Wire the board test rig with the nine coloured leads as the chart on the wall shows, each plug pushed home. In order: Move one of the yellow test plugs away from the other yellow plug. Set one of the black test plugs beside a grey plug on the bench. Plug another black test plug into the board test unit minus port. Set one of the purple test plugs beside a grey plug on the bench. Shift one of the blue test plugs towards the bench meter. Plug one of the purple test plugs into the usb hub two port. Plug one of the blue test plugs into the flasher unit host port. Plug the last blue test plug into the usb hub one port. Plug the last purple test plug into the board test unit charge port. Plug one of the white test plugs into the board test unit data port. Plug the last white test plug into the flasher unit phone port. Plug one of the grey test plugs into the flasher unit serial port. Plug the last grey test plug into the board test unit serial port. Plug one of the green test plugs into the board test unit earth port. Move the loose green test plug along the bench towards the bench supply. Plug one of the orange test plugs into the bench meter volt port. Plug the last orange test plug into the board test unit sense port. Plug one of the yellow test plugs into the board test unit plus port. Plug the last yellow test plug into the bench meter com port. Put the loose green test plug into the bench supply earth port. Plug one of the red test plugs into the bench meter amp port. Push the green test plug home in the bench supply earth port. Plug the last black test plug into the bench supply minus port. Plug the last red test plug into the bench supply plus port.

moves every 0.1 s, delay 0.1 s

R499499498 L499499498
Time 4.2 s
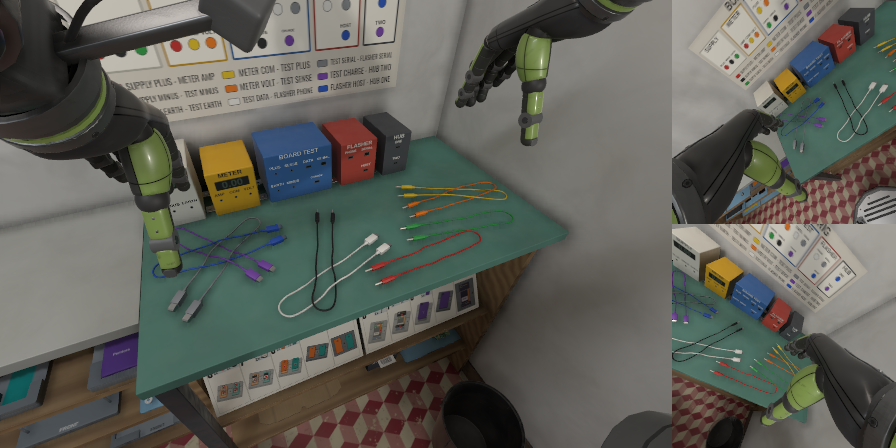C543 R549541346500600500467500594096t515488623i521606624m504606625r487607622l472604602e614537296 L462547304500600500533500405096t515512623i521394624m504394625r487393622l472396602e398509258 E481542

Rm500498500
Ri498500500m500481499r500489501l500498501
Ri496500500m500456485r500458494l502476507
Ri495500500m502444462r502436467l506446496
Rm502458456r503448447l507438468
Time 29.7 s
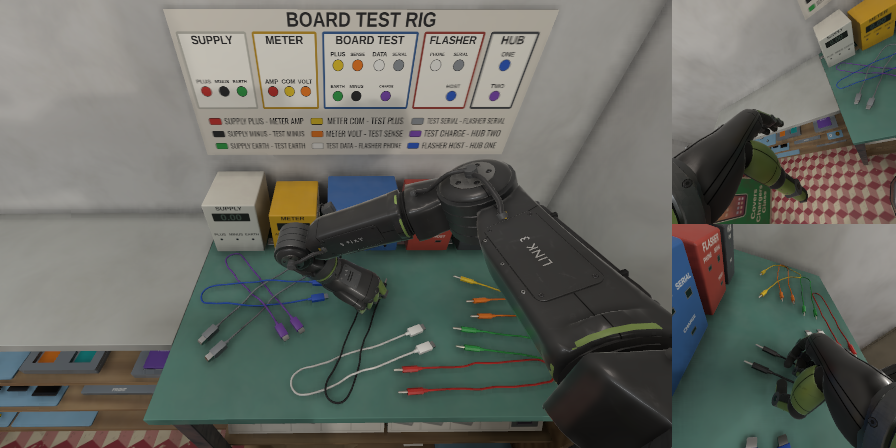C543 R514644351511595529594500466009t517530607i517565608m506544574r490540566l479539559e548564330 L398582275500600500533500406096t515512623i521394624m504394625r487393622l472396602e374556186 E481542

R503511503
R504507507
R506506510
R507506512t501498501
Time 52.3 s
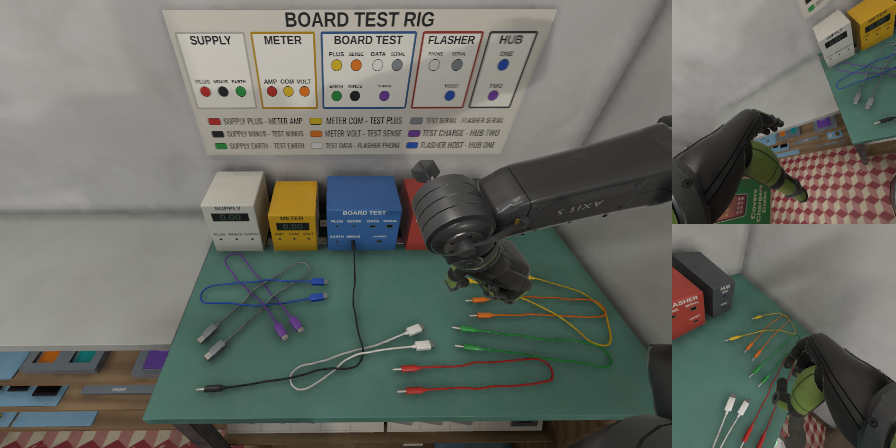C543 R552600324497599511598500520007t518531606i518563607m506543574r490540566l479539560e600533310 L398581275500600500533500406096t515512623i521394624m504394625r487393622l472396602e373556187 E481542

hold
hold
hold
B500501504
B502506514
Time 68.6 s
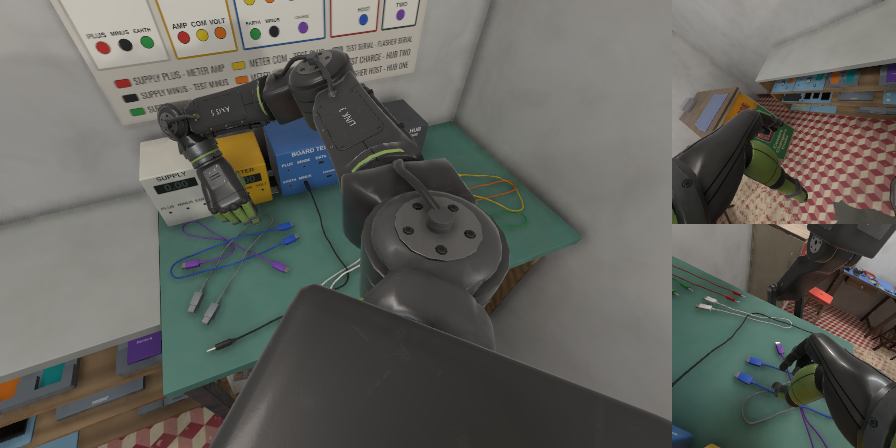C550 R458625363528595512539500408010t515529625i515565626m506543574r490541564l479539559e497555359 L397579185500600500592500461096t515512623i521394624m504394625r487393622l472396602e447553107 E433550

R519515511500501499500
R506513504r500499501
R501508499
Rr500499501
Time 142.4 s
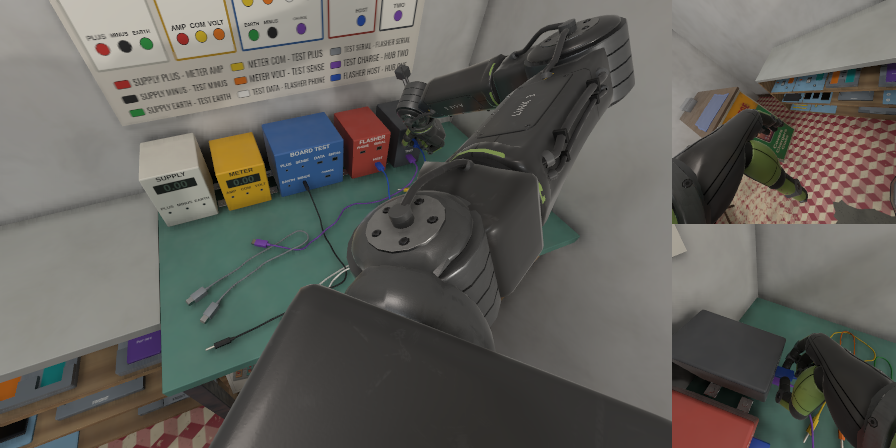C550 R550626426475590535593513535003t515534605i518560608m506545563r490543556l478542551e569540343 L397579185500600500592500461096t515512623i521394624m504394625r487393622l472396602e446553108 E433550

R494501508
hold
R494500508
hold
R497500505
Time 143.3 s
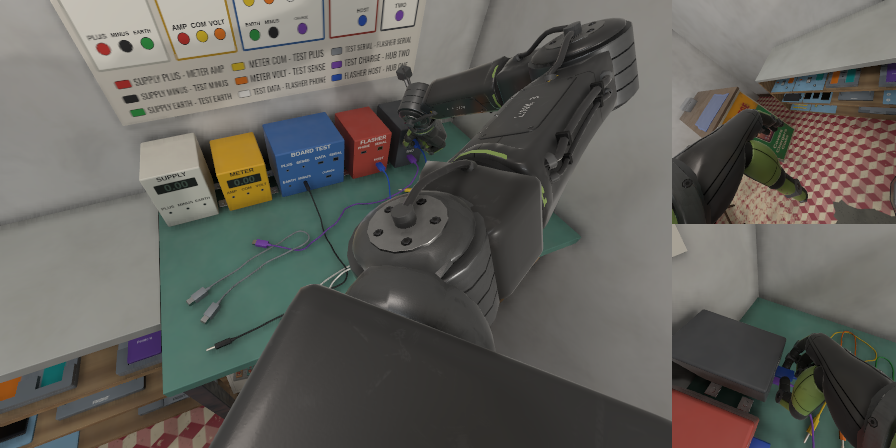C550 R550626425474590535593513536003t515534605i519560608m506545563r490543556l478542551e570541341 L397579185500600500592500461096t515512623i521394624m504394625r487393622l472396602e446553108 E433550

R498500504
hold
hold
hold
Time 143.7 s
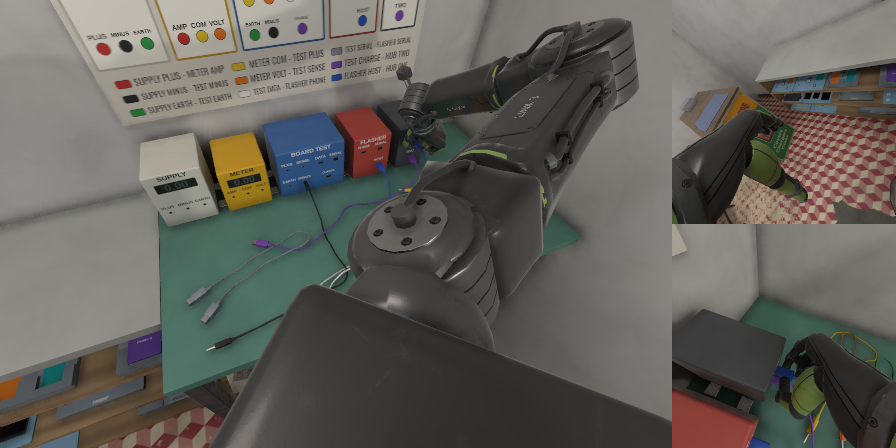C550 R550626425474590535592513536003t515534605i519560608m506545563r490543556l478542551e570541341 L397579185500600500592500461096t515512623i521394624m504394625r487393622l472396602e447553108 E433550

Rt503510495i502489494
Rt501500500i500499500
Rt500498501i500502500
Rt500495501i499504500
R499501503t500492501i499508499m500499503r500499502l500499501
Rt502492501m500499507r500498505l501498505
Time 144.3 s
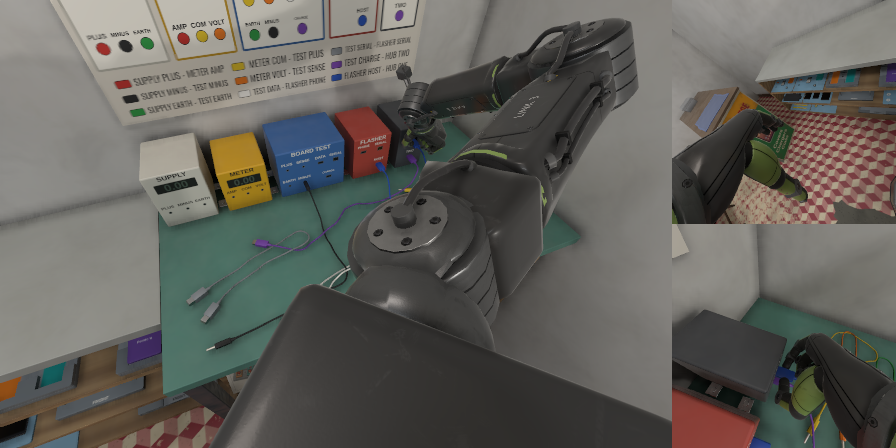C550 R550626426474590535592513536006t515532606i519562609m506545563r490543556l478542551e570541341 L397579185500600500592500461096t515512623i521394624m504394625r487393622l472396602e447553108 E433550

Rt502496500i499504499m500499508r500499504l500499503
Rt502500500m500499507r500497504l501498506
R500495497i500499500m500500505r500498504
R502489495
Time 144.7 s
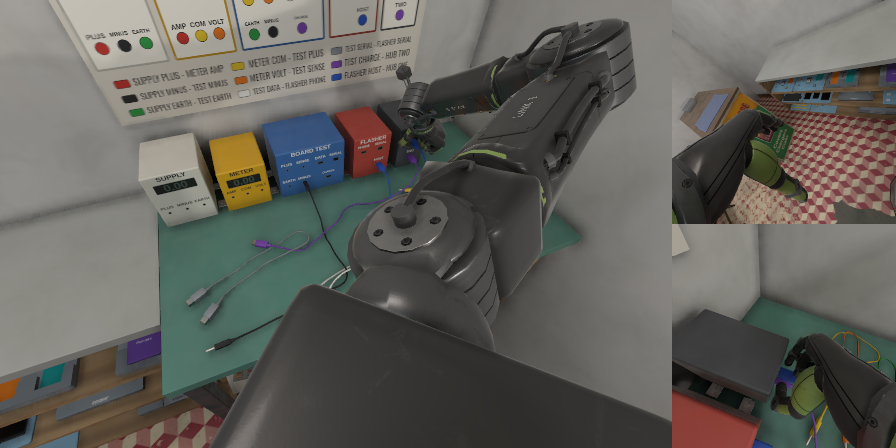C550 R550626426474590534592513536015t517525606i517568607m506543571r490541561l478540555e570541341 L397578185500600500592500461096t515512623i521394624m504394625r487393622l472396602e447553107 E433550

R504482488
R504475476500499500500m500500501r500500502l500500501
R493475467499496500500
R473483464498491501500e513489481
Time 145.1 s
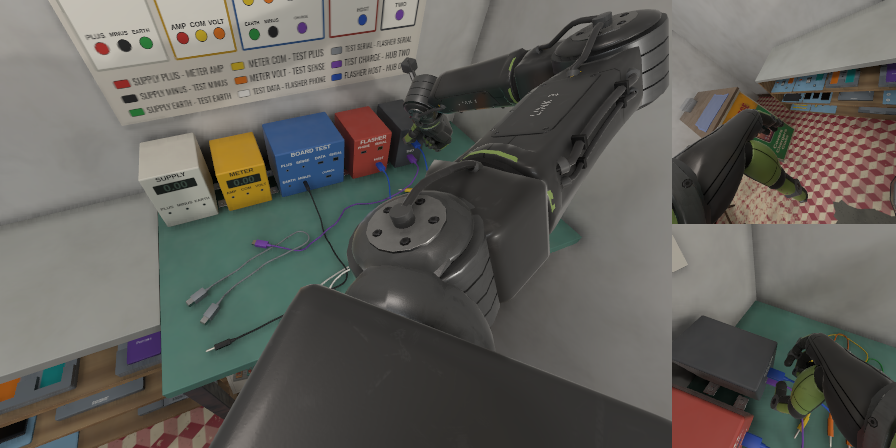C550 R552620420474590534592513536014t517527606i518567608m506543574r490540564l478539559e574536335 L397578185500600500592500461096t515512623i521394624m504394625r487393622l472396602e447553107 E433550

R457491464497488501500r500501501e507495489
R449494466496487501500e502497496
R447495467495486501500e499498501
R447496468494485501500e497501505
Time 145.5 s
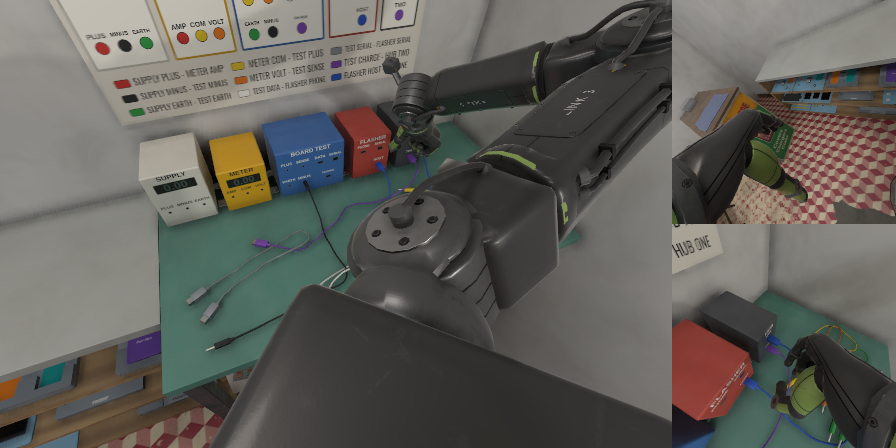C550 R536614404468591526585516550013t517527606i518567608m506543574r490540566l478539559e578532330 L397578185500600500592500461096t515512623i521394624m504394625r487393622l472396602e446553108 E433550

R448496467494485501500
R448496467495486501500
R448496467495486501500
R448496467495486501500
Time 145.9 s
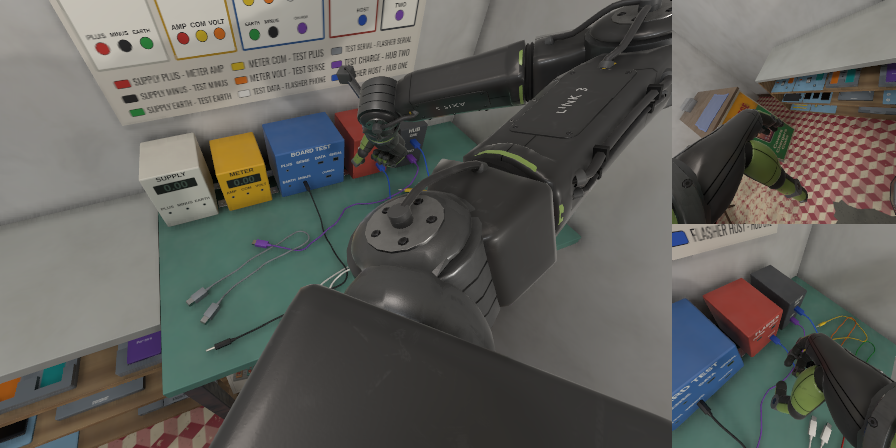C550 R513612388463592511572521566013t517527606i518567608m506543574r490540566l478539559e575533333 L397579185500600500592500461096t515512623i521394624m504394625r487393622l472396602e447553107 E433550

R448496467496486500500e482514522
R448496467497486500500e479517524
R448495467497486500500e474519526
R448496467498486499500
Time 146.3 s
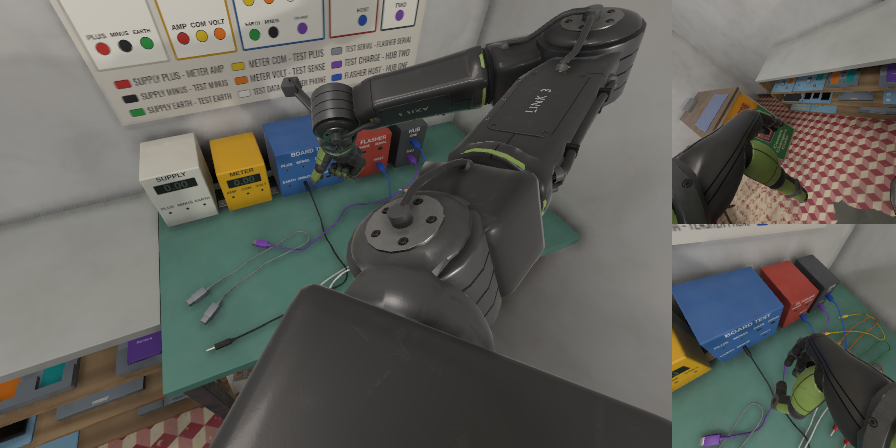C550 R490610373461592498557526578013t517527606i518567608m506543574r490540566l478539559e567538343 L397579185500600500592500461096t515512623i521394624m504394625r487393622l472396602e447553107 E433549

R448495467500486500500
R448496466500486500500
R448496467501487500500
R448496467502487501500
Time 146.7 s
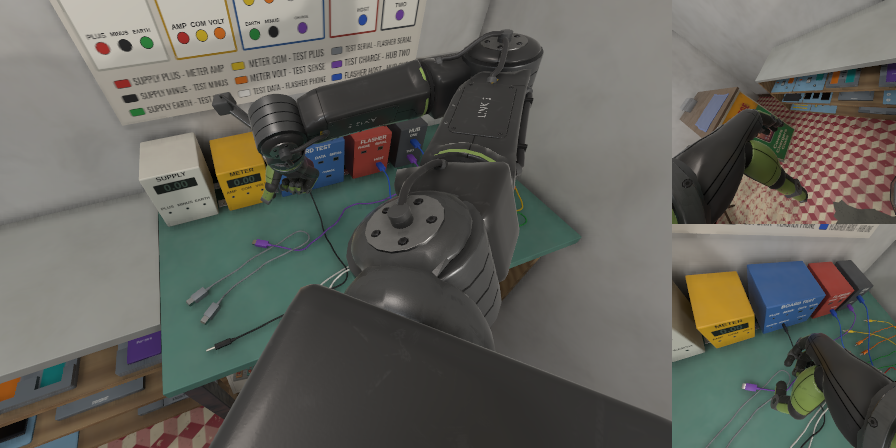C550 R468609357464593488539526588013t517527606i518567608m506543574r490540566l478539559e550549355 L397578185500600500592500461096t515512623i521394624m504394625r487393622l472396602e447553107 E433550

R448495466503487501500
R448495466504487502500e436523507
R448496466505487502500e437518502
R449495466506487503500
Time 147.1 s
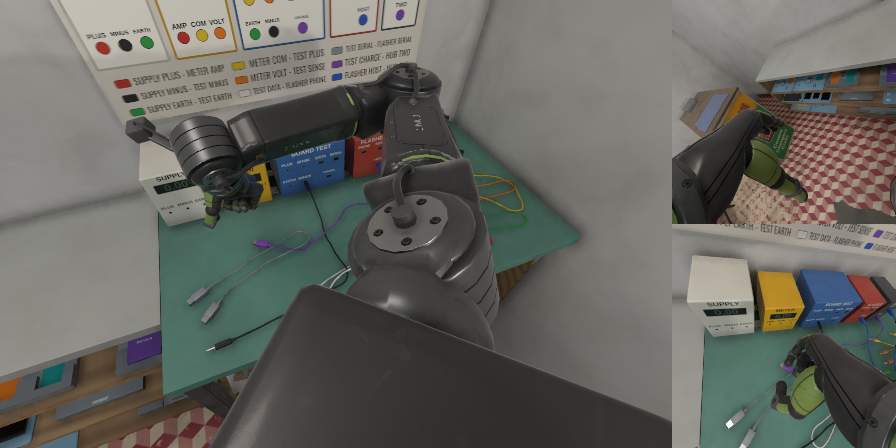C550 R445607342466593486520522595013t517527606i518567608m506543574r490540566l478539559e523561361 L397579185500600500592500461096t515512623i521394624m504394625r487393622l472396602e447553107 E433550

R449496466506487503500
R449496466506487504500e443503488
R450495466506487505500e447492486
R450494467506487506500e451489483
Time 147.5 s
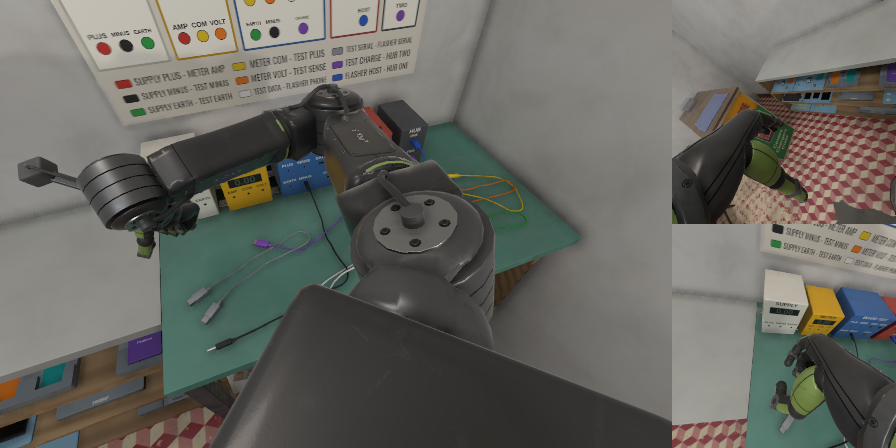C550 R422605327465593487500514599013t517527606i518567608m506543574r490540566l478539559e496566358 L397579185500600500592500461096t515512623i521394624m504394625r487393622l472396602e447553107 E433549

R450495467506487505500e454492480
R450495467505487505500
R457495471504489505500
R469496479503491504500
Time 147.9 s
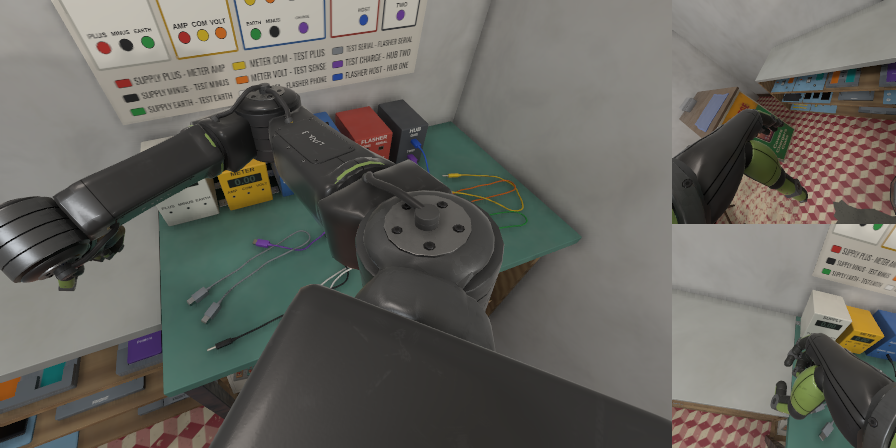C550 R399603312460591488479504598013t517527606i518567608m506543574r490540566l478539559e476563349 L397579185500600500592500461096t515512623i521394624m504394625r487393622l472396602e447553107 E433550

R482497488
R494499497500498501500
hold
hold
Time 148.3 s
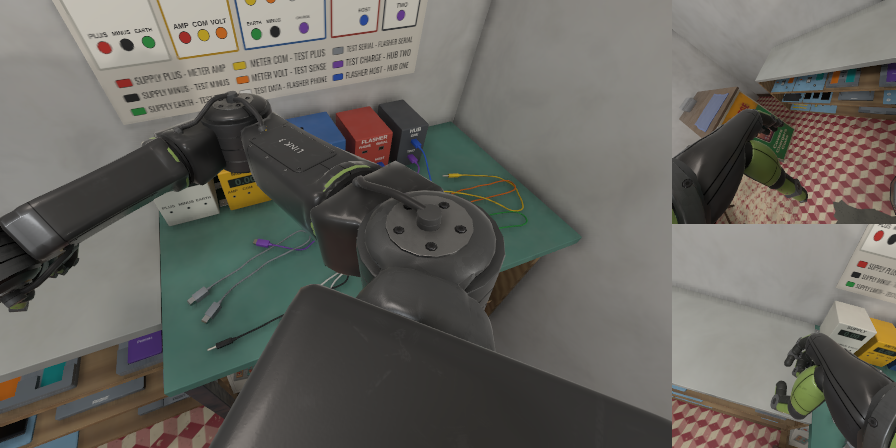C550 R389602305459590487471500596013t517527606i518567608m506543574r490540566l478539559e469562344 L398579185500600500592500461096t515512623i521394624m504394625r487393622l472396602e448553108 E433550

hold
R501499500
hold
R503499501
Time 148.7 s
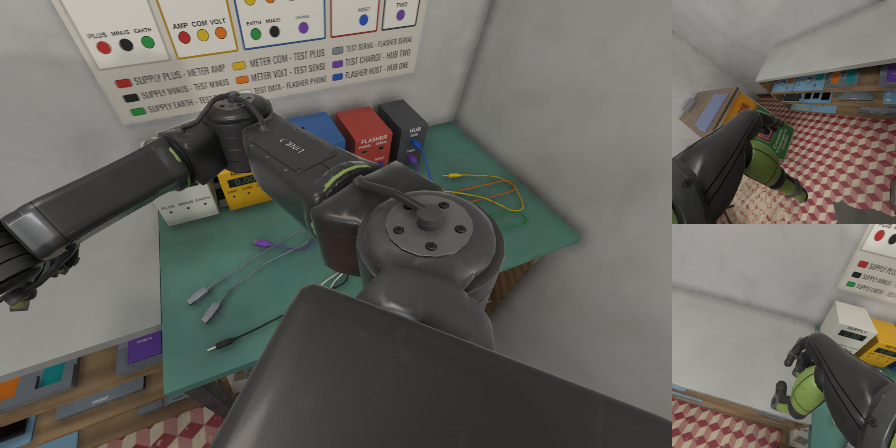C550 R389602305458590487471500596013t517527606i518567608m506543574r490540566l478539559e469562344 L397579185500600500592500461096t515512623i521394624m504394625r487393622l472396602e448553107 E433550

R504499501
hold
hold
hold
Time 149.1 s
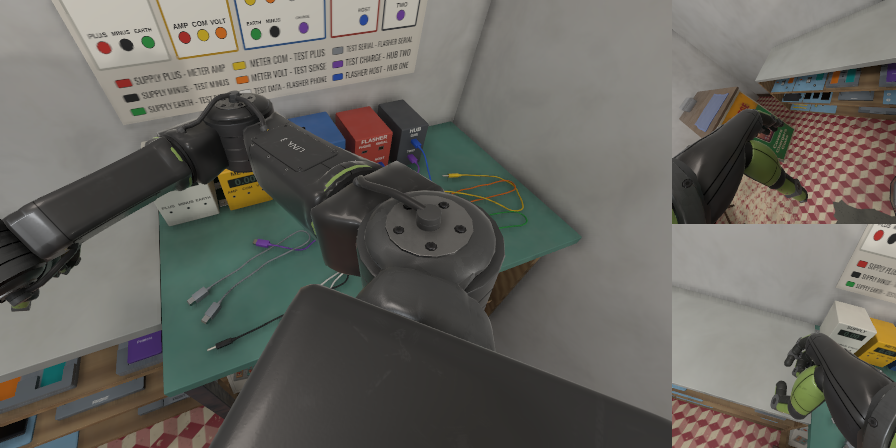C550 R390602305458590487471500596013t517527606i518567608m506543574r490540566l478539559e469562345 L397579185500600500592500461096t515512623i521394624m504394625r487393622l472396602e448553107 E433550

B499499496
B495494485
B489488470
B484483456
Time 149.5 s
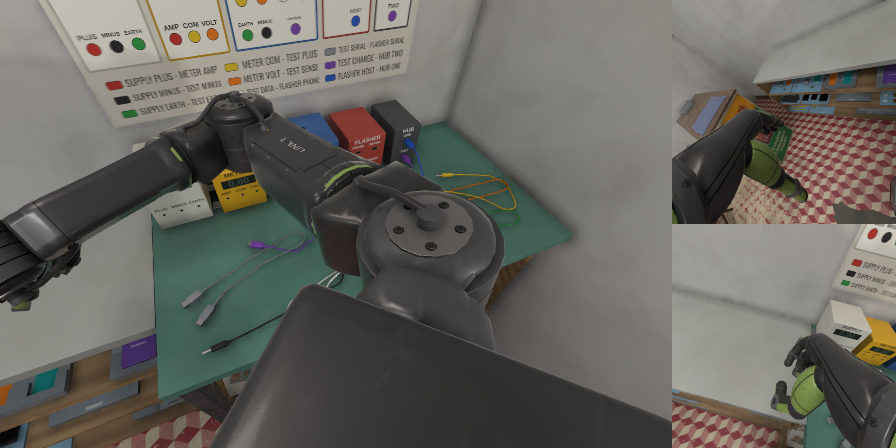C550 R390603306459590487471500596013t517527606i518567608m506543574r490540566l478539559e468562345 L398579185501600500592500461096t515512623i521394624m504394625r487393622l472396602e450553107 E433550

B480480444
B476477436
B475475432
B475475432
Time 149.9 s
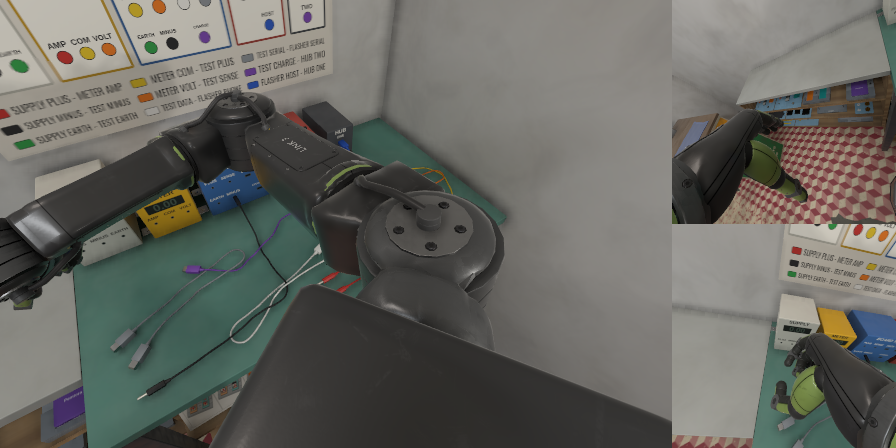C550 R390602305458590487471500596013t517527606i518567608m506543574r490540566l478539559e465562343 L398578185500600500592500461096t515512623i521394624m504394625r487393622l472396602e449553105 E433549

B476477435
B479480443
B484484454
B489488468
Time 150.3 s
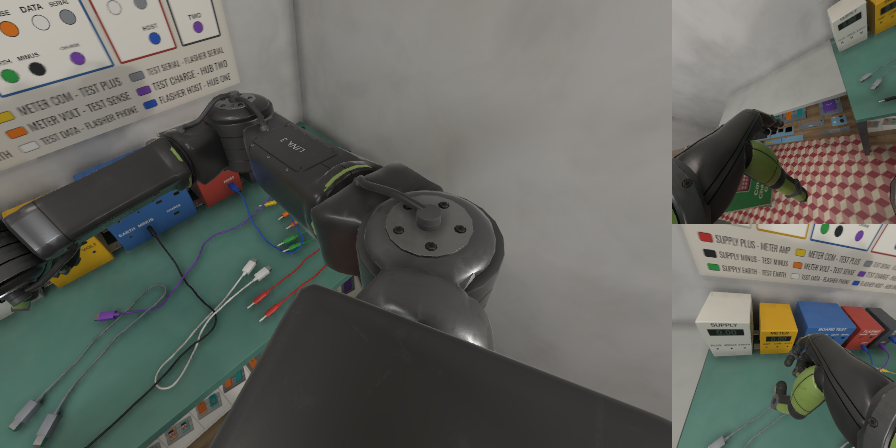C550 R390602305458590487470500596013t517527606i518567608m506543574r490540566l478539559e465562343 L397578185500600500592500461096t515512623i521394624m504394625r487393622l472396602e448553105 E433549

B495494484
hold
hold
hold
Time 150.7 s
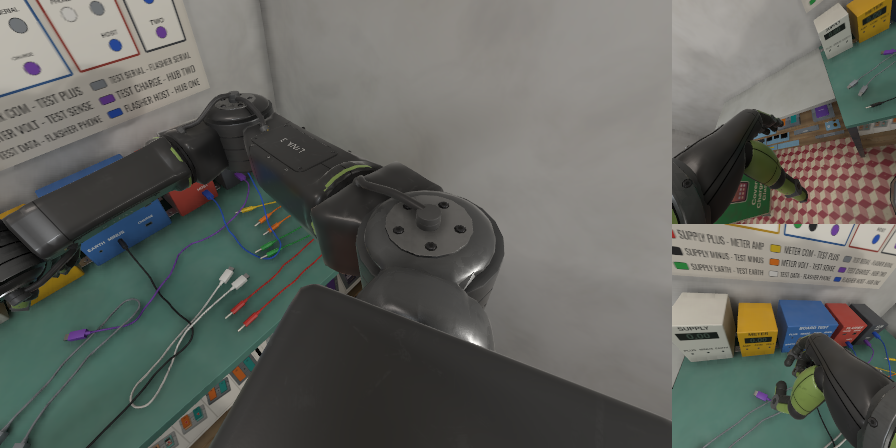C550 R390602305458590487470500596013t517527606i518567608m506543574r490540566l478539559e469562344 L397578185500600500592500461096t515512623i521394624m504394625r487393622l472396602e447553107 E433549

hold
hold
hold
hold
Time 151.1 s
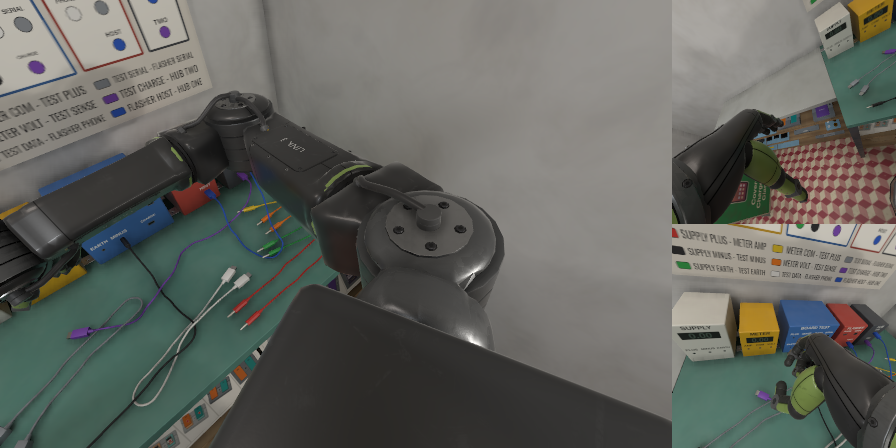C550 R390602305458590487471500596013t517527606i518567608m506543574r490540566l478539559e469562345 L398579185500600500592500461096t515512623i521394624m504394625r487393622l472396602e448553108 E433550

hold
hold
hold
E511500
